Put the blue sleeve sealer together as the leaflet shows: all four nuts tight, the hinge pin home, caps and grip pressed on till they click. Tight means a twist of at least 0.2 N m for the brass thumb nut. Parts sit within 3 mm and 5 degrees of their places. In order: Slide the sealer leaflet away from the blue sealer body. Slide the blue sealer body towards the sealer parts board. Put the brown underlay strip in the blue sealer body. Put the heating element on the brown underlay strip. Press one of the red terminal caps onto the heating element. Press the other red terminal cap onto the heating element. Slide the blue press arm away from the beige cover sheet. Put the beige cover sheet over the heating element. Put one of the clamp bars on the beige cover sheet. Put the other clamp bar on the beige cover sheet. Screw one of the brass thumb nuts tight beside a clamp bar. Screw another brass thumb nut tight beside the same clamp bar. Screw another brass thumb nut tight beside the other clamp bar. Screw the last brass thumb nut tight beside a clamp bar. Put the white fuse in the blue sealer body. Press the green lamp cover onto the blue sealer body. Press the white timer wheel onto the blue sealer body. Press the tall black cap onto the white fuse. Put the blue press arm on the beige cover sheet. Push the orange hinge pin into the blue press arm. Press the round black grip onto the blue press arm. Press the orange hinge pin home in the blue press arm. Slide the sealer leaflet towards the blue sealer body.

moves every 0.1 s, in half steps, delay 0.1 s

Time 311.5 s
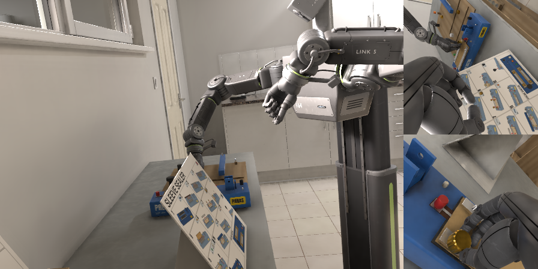C511 R486612602500600500496500400009t508528603i521553605m504547602r492536547l482535543e519529678 L540542481447582478508479403000t515469591i516452592m506463562r492466556l482467550e636510461

R514496498502482500500t501500500i501500500m500500501
R512496501502452500500t501499500i501501500m500501501e488508481
R512498501502418500500t502499500i501502500m500502501e473516459
R512498499500388498500t502498500i500502500m500504500e460522434
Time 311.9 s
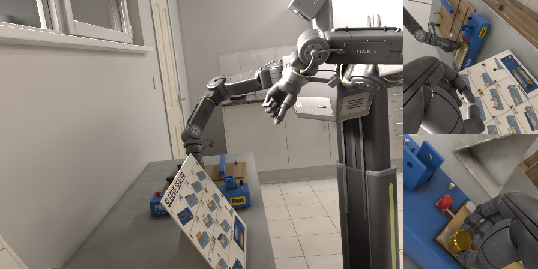C511 R486612602500600501512501401012t507526603i521555605m504547602r492536547l482535543e519529677 L540542481447582478508479403000t515469591i516452592m506463562r492466556l482467550e636510461

R514498498500374498500t503498501i499500500m501505502r500499502l500499502
R514496498500370498500t505505500i498495499m501504503r500498508l500498507
R508496501500372500500t505512498i498493499m501498501r500499505l500499505e456514400
R504498502500398500500t505517495i498492498m500493498r500500501l500500501e464504414
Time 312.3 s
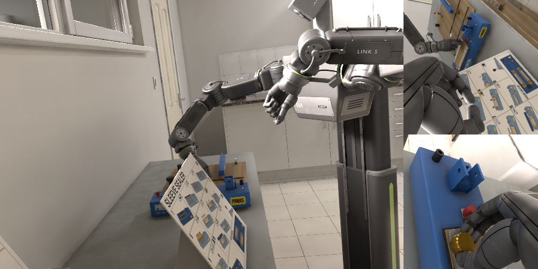C511 R487612602500600500575500434018t510523604i520554605m505551605r492534552l482533547e512533666 L541542481447582478508479403000t515469591i516452592m506463562r492466556l482467550e636510461

R502498500502440498500t503518495l501501498
Rt499518495
R504498504502492500500t496517495i500492498m500495498r500500498l501501498
Rr500500498
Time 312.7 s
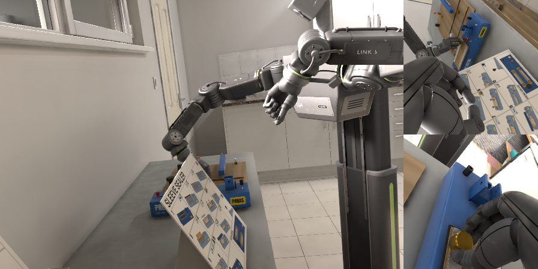C511 R487612602501600500593500464017t514523605i519555605m504550604r492534551l482534546e508533655 L540542480447582478508479403000t515469591i516452592m506463562r492466556l482467550e636509461

hold
Rt496517495i499493498r500501498l500500498
R504498504500500500500t498525490i498489496m501491495
R503498506500502500500t502525490i498488496m500490495
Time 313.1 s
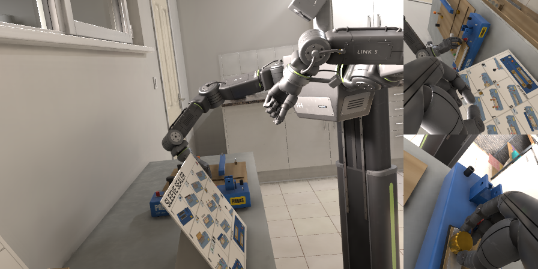C511 R487612602500600500594500465014t509525604i520554605m504549604r492535549l482534544e508533655 L540542480447582478508479403000t515469591i516452592m506463562r492466556l482467550e636509461

R503498506500506500500i498487496r500501499l500501499
R503498508500512500500t507522492m499490495
R503498506500520500500m500490495
R501498506500528502500t508520493i498488496m500491495
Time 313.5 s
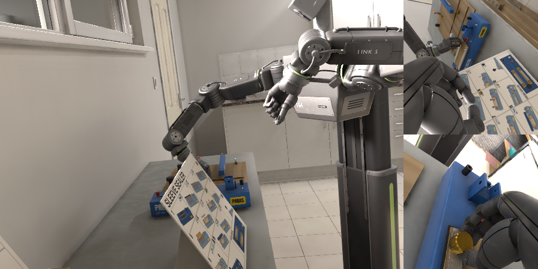C511 R487612602501600500592500461011t505528603i521553605m504548604r492536547l482535543e508533656 L540542480447582478508479403000t515469591i516452592m506463562r492466556l482467550e636509461

R500498504500532502500t509518494i498489496
R500498504500534502500t509516495i498491497m500493496
R501498506500536500500t509514496i497492497m501494497
R501498506500536500500t510513497m501495498
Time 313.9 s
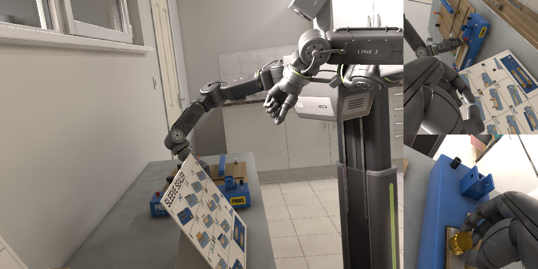C511 R487612602500600501583500445009t505528603i521553605m504547603r492536547l482535543e510533659 L540542480447582478508479403000t515469591i516452592m506463562r492466556l482467550e636509461

R501498506500536500500t510512497m501496498e509492523
R503498508500536500500i499492498m500495498
R503498508500536500500t511511497
R503498508500536500500m499494497
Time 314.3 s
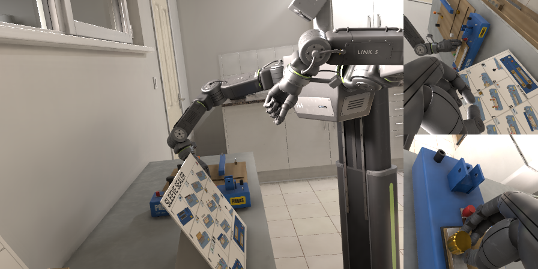C511 R487612601500600501570500428008t504529603i520553605m505548604r492536547l482535543e511532664 L540542480447582478508479403000t515469591i516452592m506463562r492466556l482467550e636510461

R503498508500536500500t509511497i499494498m500497499
R503498508500536500500t509510497i499495498m500498499
R505498507500536500500t509509498
R505498507500536500500t509508498
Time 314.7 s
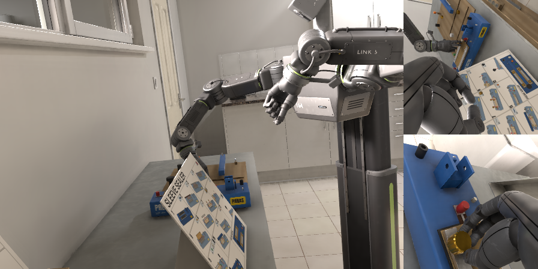C511 R486612602500600501553500415007t504530602i521553605m505547604r492536547l482535543e513532668 L540542480447582478508479403000t515469591i516452592m506463562r492466556l482467550e636510461

R505498507500536502500i498494498
R505498507500536502500t510509498
R505498507500536500500t510510498i498493498m500496499e510488519
R505498507498536500500t510511497i499492498
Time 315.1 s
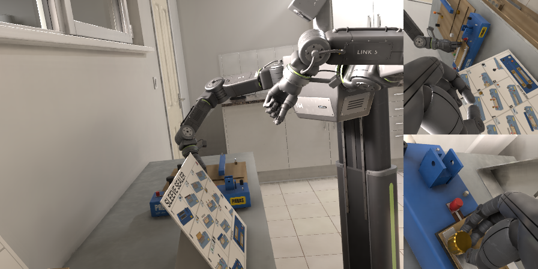C511 R486612602500600501534501406006t503532602i520553605m505548604r492536547l482535543e516531672 L540542480447582478508479403000t515469591i516452592m506463562r492466556l482467550e636510461

R507498507498536500500
R507498507500536500500t510508498i499492498
R507498505500534500500t510505499i498493498
R507498505500534500500t510503500i498494498m500498499
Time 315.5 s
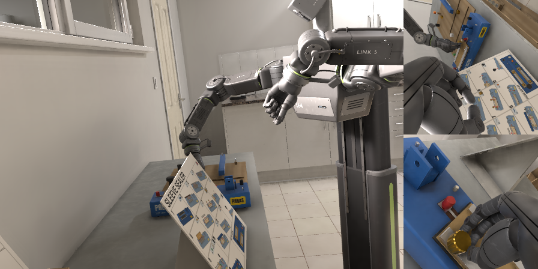C511 R486612602500600500514500401002t503535601i521553605m505547604r492536547l482535543e518529675 L540542480447582478508479403000t515469591i516452592m506463562r492466556l482467550e636510461

R509498505500528500500t510501501i499495499m500499500
Rt510499502i500496500l500499501
R509498505t510498502i500497500m499500500r500499501
Rt510498502m500500499r500499502l500499502
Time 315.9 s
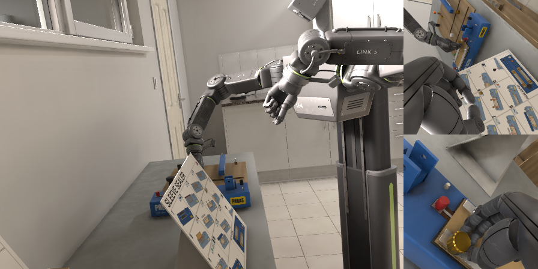C511 R486612602500600500500500400004t502534602i521553606m505547605r492536547l482535543e519528677 L540542480447582478508479403000t515469591i516452592m506463562r492466556l482467550e636510461

Rt510498502i499498499m500501500r500499503l500499502
R504498502500500500500t510499501l501499503
Rr500499503
hold
R504498502l500500501
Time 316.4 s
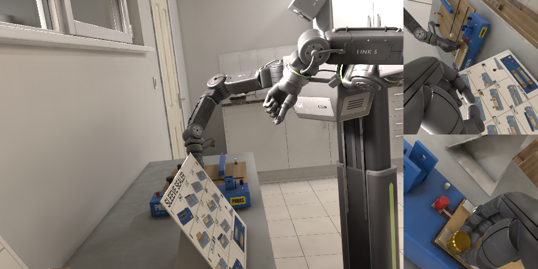C511 R486612602500600500500500400010t505529603i520554606m505549605r492534551l482533546e519528677 L540542481447582478508479403000t515469591i516452592m506463562r492466556l482467550e636510461

Rl500500501
R504498500
hold
R504498502
hold
Rr500500501
Rt507502500l500500501
Rt507501501m500501501r500500502
Rt507499501i500498500m500503501l500500501
Rr500500502l500500501
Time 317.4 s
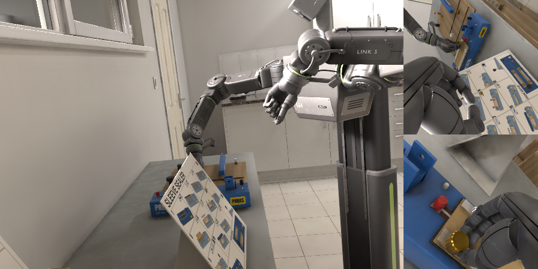C511 R485612602500600500500500400011t506528604i520553606m505549605r492534554l482533548e519528677 L540542481447582478508479403000t515469591i516452592m506463562r492466556l482467550e636510461

Rt508500501m500502500l500500501
Rt507502500l500500501
Rt508503500i499497499
Ri499496499
R506492501t508504499
R510482503t509504499
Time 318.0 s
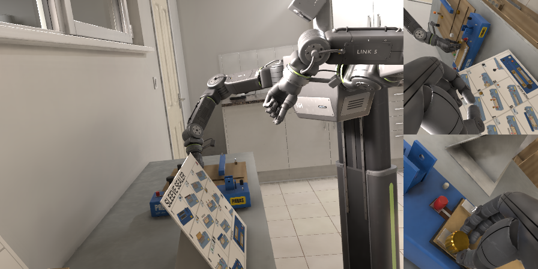C511 R485612602500600500500500400015t509525605i520553606m505552605r492534555l482533550e519528677 L540542481447582478508479403000t515469591i516452592m506463562r492466556l482467550e636510461

R511470505t509505499i499495499
R508462503t509507498i499495498
R506468503502476500500t505501498i499500498m500506500
R500482502502436500500t498489500i500512500m500512500
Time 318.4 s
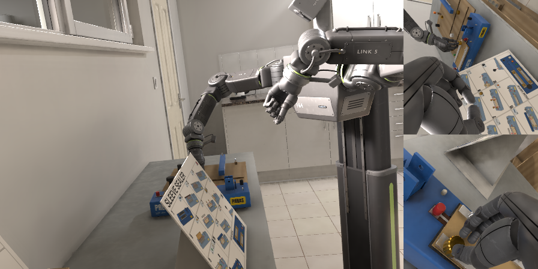C511 R487607603500600500500500400010t518528604i519549605m505552605r492534555l482533550e520526679 L541542481447582478508479403000t515469591i516452592m506463562r492466556l482467550e636510461

R500494500500400498500t495487501i501514501e461518444
R500498498498382498500t494490501
R500498498498376498500
R502498500500376498500
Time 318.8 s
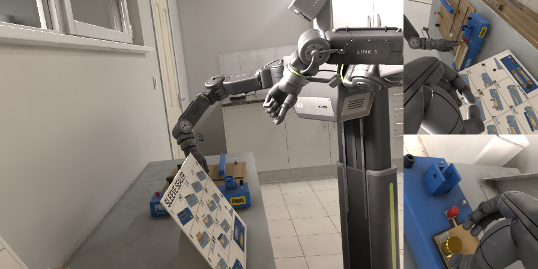C511 R486606603500600500554500416034t514516604i520563605m505563605r492534555l482533550e516528673 L540542480447582478508479403000t515469591i516452592m506463562r492466556l482467550e636510461

R502496500500402498500e463508420
R504498500502442500500
hold
R502500502502494500500
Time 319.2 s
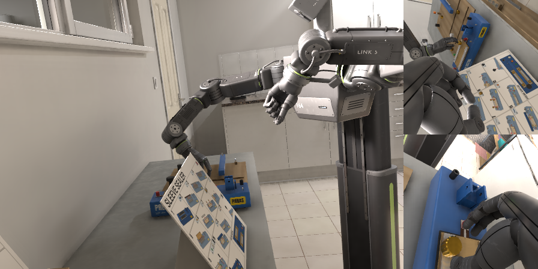C511 R487606602500600500589500454036t512515605i520564605m505564605r492534555l482533550e509530660 L540542480447582478508479403000t515469591i516452592m506463562r492466556l482467550e636510461

hold
R500498502500500500500
hold
R502504502
R504512502
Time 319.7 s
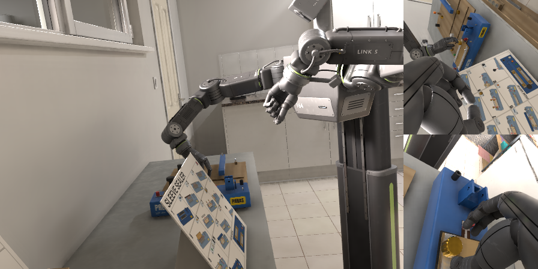C511 R487606603501600500589500455036t512515605i520564605m505564605r492534555l482533550e509530659 L540542480447582478508479403000t515469591i516452592m506463562r492466556l482467550e636510461

R504522502
R504526502
R504528502
R504524502
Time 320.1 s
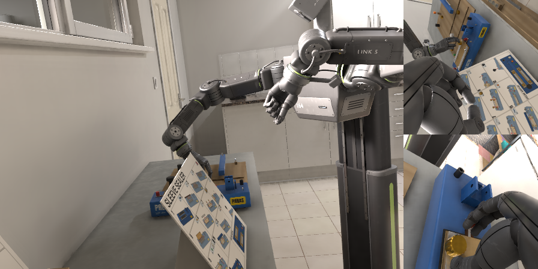C511 R487609603501600500589500455036t512515605i520564605m505564605r492534555l482533550e509531659 L540542480447582478508479403000t515469591i516452592m506463562r492466556l482467550e636510461

R504518502
hold
hold
R502500502t500502500i500499500m500499500
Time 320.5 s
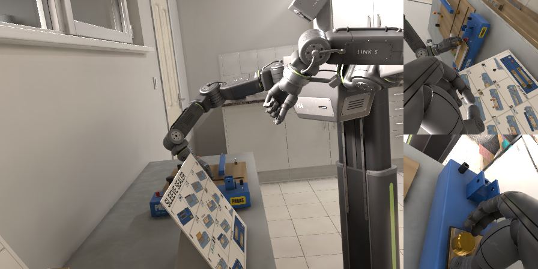C511 R487612603500600500589500455036t512515605i520564605m505564605r492534555l482533550e509533658 L540542480447582478508479403000t515469591i516452592m506463562r492466556l482467550e636510461

Rt500508500i500494500m500493500
Rt500512500i500488500m500488500
Rt500505499i500498499m500498499
Rt501510498i499495499m500496498r500500498l500500499
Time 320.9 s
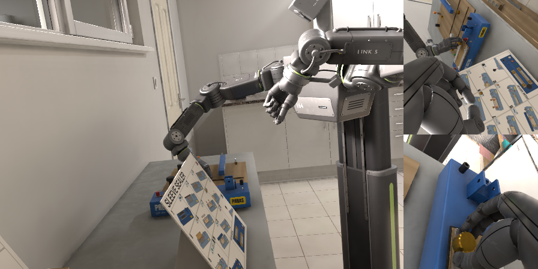C511 R487612603500600500589500455021t513523605i520556606m505556606r492534555l482533550e509533658 L540542480447582478508479403000t515469591i516452592m506463562r492466556l482467550e636510461

Rt500501499m500498499r499500500l500500501
Rt501507499i499494500m500494500l501500500
Rt501511497i499493499m500493499r500500498l500500498
Rt501515495i499492498m500492497l501500498
Rm500493497
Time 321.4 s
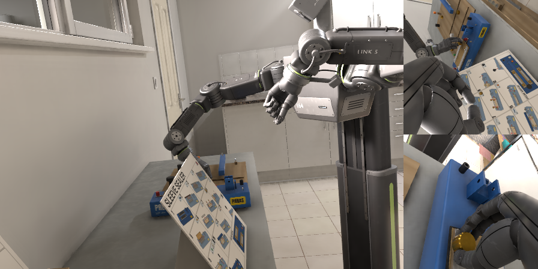C511 R487612603500600500589500455018t513524604i519554605m505554605r492534554l482533549e509533658 L540542480447582478508479403000t515469591i516452592m506463562r492466556l482467550e636510461

Rt501515495m500493497r500500498l501500498
Rt501515496r500500498
Rr500500498l500500498
hold
Rr500500498l500500498
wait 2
R504500502t502523491i499489496m499488495r500501499l500501499
R508500501500502500500t503528488i498486495m499486494
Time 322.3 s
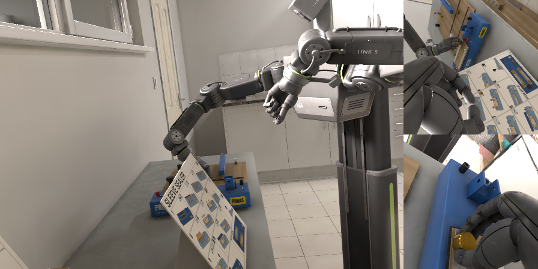C511 R487612603500600500589500455017t513524604i520554605m505554605r492534549l482533544e509533658 L540542480447582478508479403000t515469591i516452592m506463562r492466556l482467550e636510461

R510502499500506500500r499501499
R508500499500512500500t503529488l500501499
R506500499500520500500r499501499
R506500499500528500500
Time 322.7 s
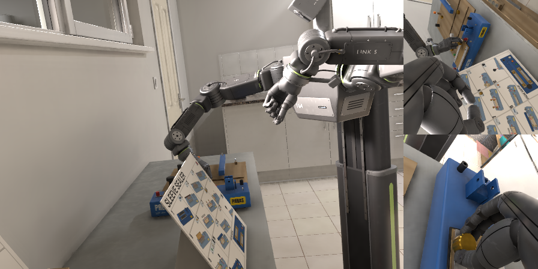C511 R488613603500600500587500451016t512524604i519552604m505553605r491535548l482535543e509533659 L540542481447582478508479403000t515469591i516452592m506463562r492466556l482467550e636510461

R506500499500532500500i499489496r500501499
R504500498500534500500
R504500498500534500500e508494519
R504500498500536500500t508529488i498490497
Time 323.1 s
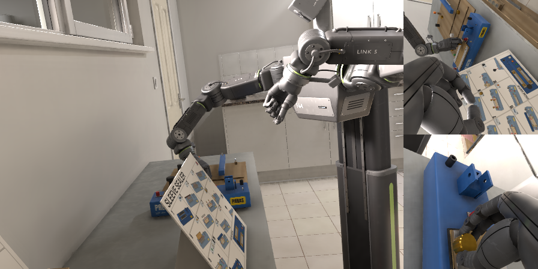C511 R488613603500600501577500436016t509524604i521551604m505553605r491536547l482535543e511533663 L540542481447582478508479403000t515469591i516452592m506463562r492466556l482467550e636510461

R502500498498536500500
R502500498498536500500t510528488i497491497
R502500498500536500500t511527489
R502500498500536500500
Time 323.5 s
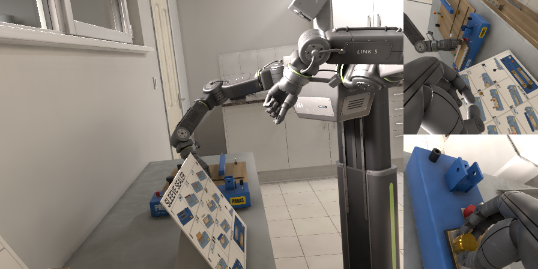C511 R488613603500600500562500421015t507525604i521552605m505553605r491536547l482535543e513532667 L540542481447582478508479403000t515469591i516452592m506463562r492466556l482467550e636510461

R504500500500536500500t512525490m500489495
R504500502500536500500
R504500502500536500500t513524490
R504500502500536500500t514524490e512490521
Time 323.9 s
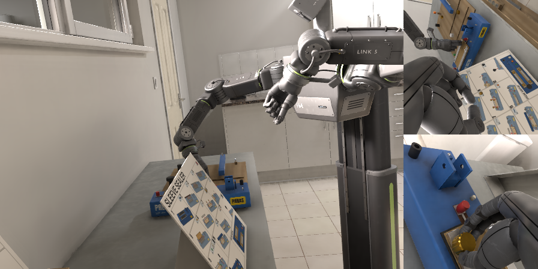C511 R487613603500600501544500410014t507525604i520552605m506552605r491536547l482535543e515532671 L540542481447582478508479403000t515469591i516452592m506463562r492466556l482467550e636510461

R504500502498530500500t515524490
R504498502498524500500t516524490m498489495
R504500502500518500500t517525490
R504500502500514500500
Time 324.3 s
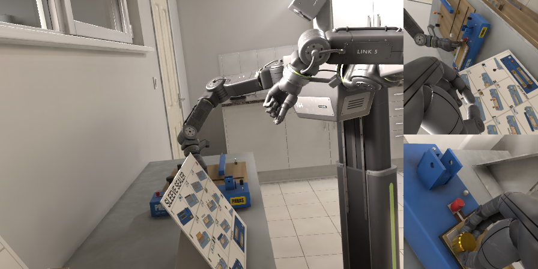C511 R487613603500600500529500404014t507525603i520552605m505553605r491536547l482535543e517531674 L540542480447582478508479403000t515469591i516452592m506463562r492466556l482467550e636509461

R504498502500512500500t518526489i498489496
R506498501500512500500
R506498501500514500500
R506500501500514500500i497488495
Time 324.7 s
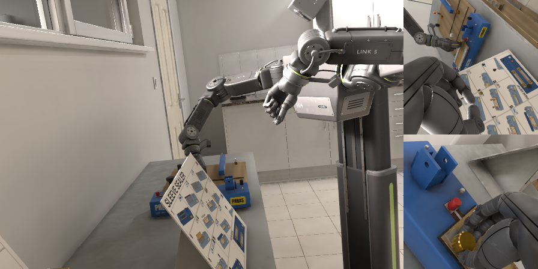C511 R487613603500600500522500402014t507526603i521552605m504552604r491536547l482535543e517530675 L540542481447582478508479403000t515469591i516452592m506463562r492466556l482467550e636509461

R506500501500514500500
R506500501500512500500
R506500501500512500500
R506498501500514500500
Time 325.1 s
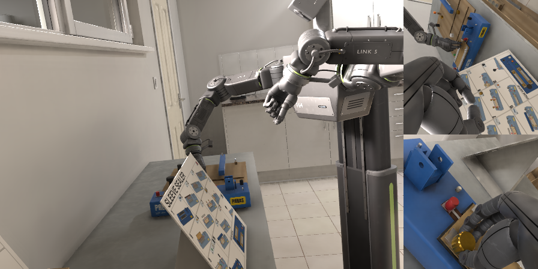C511 R487613603500600500515500401014t507526603i521552605m504552604r491536547l482535543e518530676 L540542481447582478508479403000t515469591i516452592m506463562r492466556l482467550e636509461

R506498501500514500500i497486495
R506500501500514500500
R508498501500512500500
R508498501500514500500
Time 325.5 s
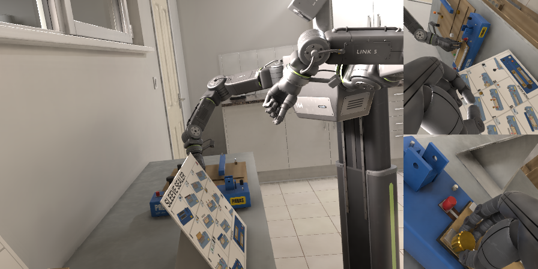C511 R487613603500600500508500400013t507526603i521553605m504551604r491536547l482535543e519529677 L540542481447582478508479403000t515469591i516452592m506463562r492466556l482467550e636509461

R508498501502514500500e498492498
R508498501502514500500t518524490i496485494e498492498
R508500501500512500500e498492498
R508500501500512500500t517523491m500491496
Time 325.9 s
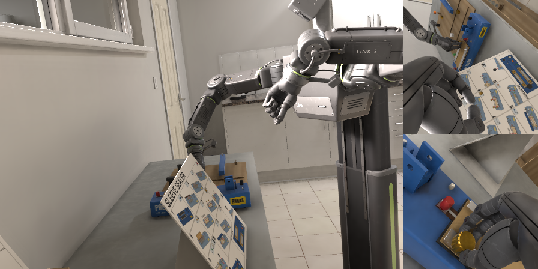C511 R487613603500600500501500400013t507527603i521553605m504551604r491536547l482535543e519528678 L540542481447582478508479403000t515469591i516452592m506463562r492466556l482467550e636509461

R508498501500512500500
R508498501500514500500
R506498501500514500500t518521492i496486495
R506498501500514500500
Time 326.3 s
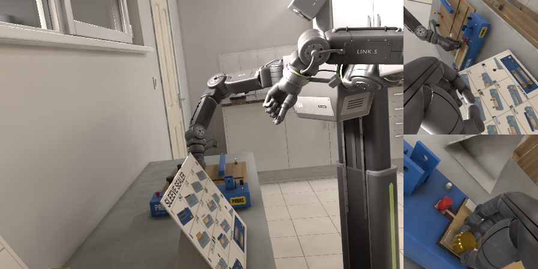C511 R487613603500600500494500400012t505527603i521552605m504551604r491536547l482535543e519527678 L540542481447582478508479403000t515469591i516452592m506463562r492466556l482467550e636509461

Rt518521492i496487495m501492496
R504498500500498500500t518520492
hold
hold
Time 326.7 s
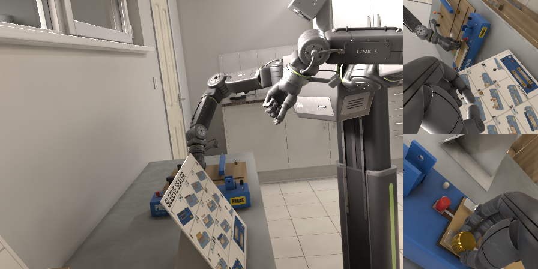C511 R487613603500600500492500400013t506527603i521553605m504551604r491536547l482535543e519526678 L540542481447582478508479403000t515469591i516452592m506463562r492466556l482467550e636509461

hold
hold
R504498500500500500500
hold
hold
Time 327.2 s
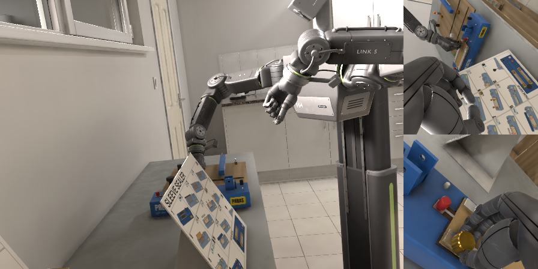C511 R487613603500600500493500400013t507527603i521553605m505551604r491536547l482535543e519527678 L540542481447582478508479403000t515469591i516452592m506463562r492466556l482467550e636509461

hold
Rt512517494i497489496m500493497
Rt506506499i499496499m500497499
R506496501500502500500t500499500i501500500m500501500
Rt500499500i501501500m500502500
Rt500498500i500501500m500503500
Rt501498500i500502500m500503500
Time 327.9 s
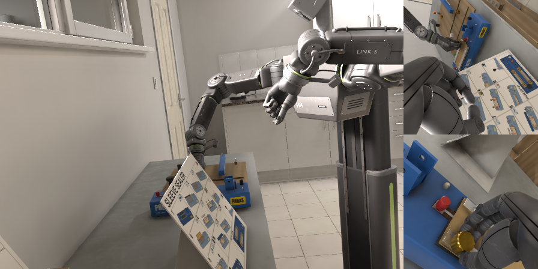C511 R487613603500600499493499400017t506525603i521555606m505552604r491536547l482535543e519527678 L540542481447582478508479403000t515469591i516452592m506463562r492466556l482467550e636509461

Rt502494500i500505500m500505500r500500501l500500501
Rt505491501i500507500m500510501r500500503l500498502
Rt506493501i499505500m501510501r500499503l500498504
Rt504497501m501505501r500498505l500499503
